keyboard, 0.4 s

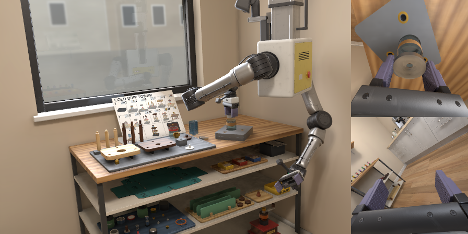R 483 662 1460, -56 -5 -82, -72 52 46, 94. L 305 410 1936, 0 100 0, -43 0 90, 58. Base. Camera 1344, -1 21 98, 100 6 0

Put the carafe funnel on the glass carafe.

L> f12 s1 x10
